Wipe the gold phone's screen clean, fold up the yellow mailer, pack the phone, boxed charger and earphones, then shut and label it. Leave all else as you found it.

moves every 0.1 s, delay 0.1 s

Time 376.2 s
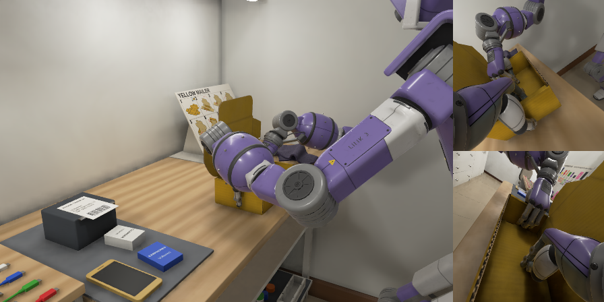C516 R528606511494600497421493439000t513549616i524543623m503546623r488551622e620575535 L514603477500600500449500414023t515471624i521433625m504433625r488433621e540566399

hold
L499508499t502480493i499510497r500501500
hold
L499507499t502479493i500512497m500504499
L499507499
Lt502478492i500514496m500506498r500503499
Lt502477491
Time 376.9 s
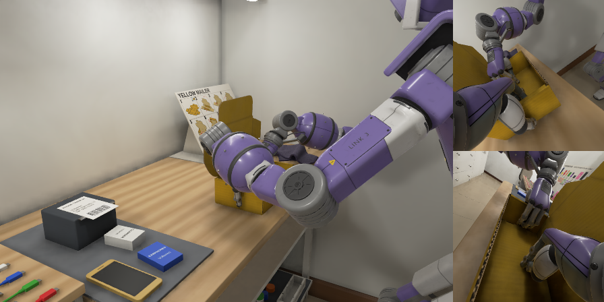C516 R528606511494600497421493439000t513549616i524543623m503546623r488551622e620575535 L514603476500600500449500414022t515470623i521433625m504432624r487433621e540566399

Lt502476491i499515496
Lt502475490m500507498
Lt502474490i499516495
L499506499
Lt503472489i499517495m501508498
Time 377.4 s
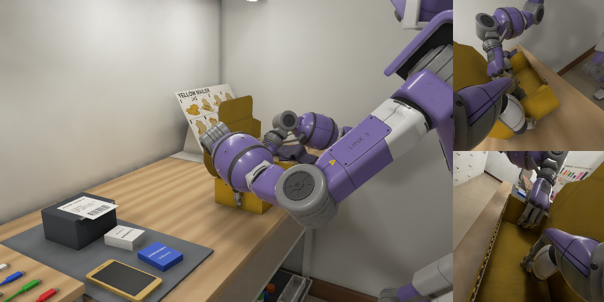C516 R528606511494600497421493439000t513549616i524543623m503546623r488551622e620575535 L514603476500600500449500414021t515469623i521433625m504433624r487433621e540566399

L499506499
Lt503470487i500519494m501509497r501503500
hold
Lt503470486i499518494m500508498r500503500
Lt503470485i499517494m500507498r500503499
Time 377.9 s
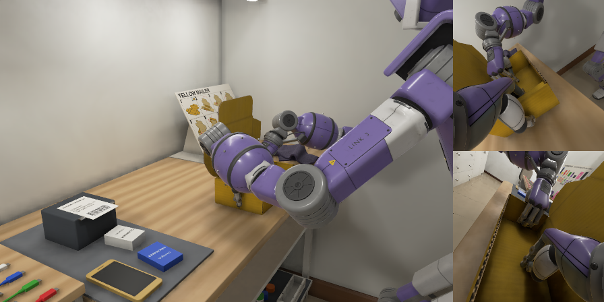C516 R528606511494600497421493439000t513549616i524543623m503546623r488551622e620575535 L513603475500600500450499414010t516464622i521439624m505438623r488436621e540566398

Lt503471486m500505499r500503499
Lt504471486i500515495m500505499r500503499
Lr500502500
L502502504i498515494m500505498
Lr500502500
hold
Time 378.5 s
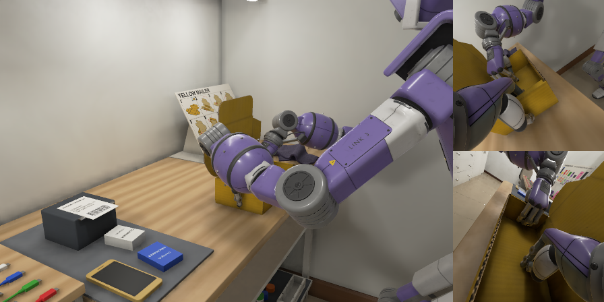C516 R528606511494600497421493439000t513549616i524543623m503545623r488551622e620575535 L513604475500600499450499414004t516461622i522442624m505441623r488440620e540566398

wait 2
Rm498507505 L501503503t502485494i500508497m500503499r500501500
Lt501500500i501500500m500501500r500499500
Lt500501500i500499500m500499500
Ri503508503 L500503502t500501500i500498500m500498500r500498500
L500503501t500500499i499497500m500497500r500497500
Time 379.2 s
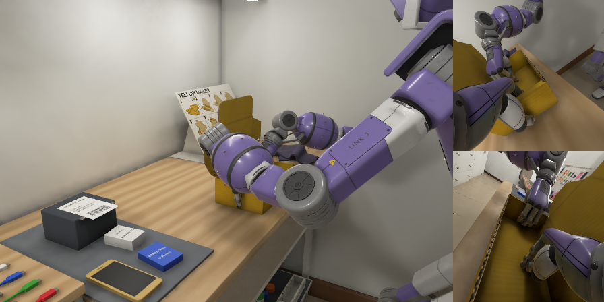C516 R528606511494600497421493439000t513549616i524543623m503545623r488551622e620575535 L513604475500600499449499414008t515464622i520441624m504441623r488440620e540566398

Rt496492503 L500502500t500501499i500497500m500497500r500497500
Lt500502499
hold
Lt500502500r500499500
Lt500504502i500498501m500498501r500498501
L499497501t500505503i501497501m500497502r500497501
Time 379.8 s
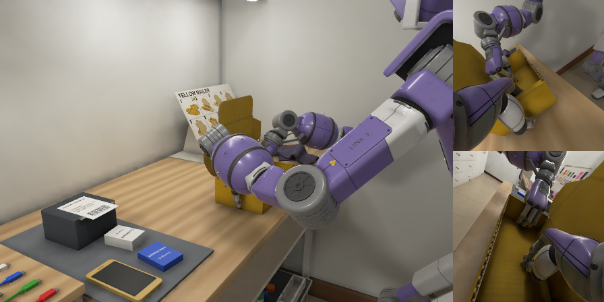C516 R528605511494600497421493439000t514549616i524544624m503546623r488551622e620575535 L513604475500600499449499414013t515466621i520438624m504437623r488436620e540566398

L499478501t500505502i501497501
L498459500t500503501m500498501
L495454494i500498500
Rm498506504 L493463488i500499500
L495484491r500499500
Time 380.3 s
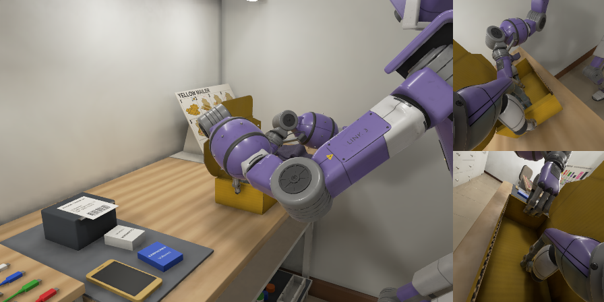C516 R528605511494600497421493439000t514549616i524544624m503546623r488551622e620575535 L513590474500600500449499414023t515472624i521434625m504434625r488434621e537561397

Rt496492502 L497502497t500501500
L499512500
L498513501
L498516499m499498501
L498520499i500498501m499497502
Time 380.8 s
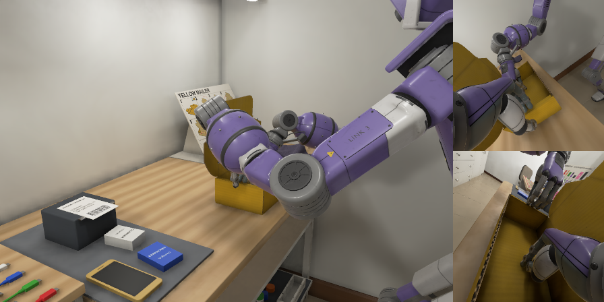C516 R528605511494600497421493439000t513549616i524544624m503546623r488551622e620575535 L512587472500600501449501414022t515473624i521435624m505436624r488433621e536560396

L497519498
Li500496502m499495504
Lm499494504
Li501495503m499493505
L496515497t500504501i501490503m499488505r500496500
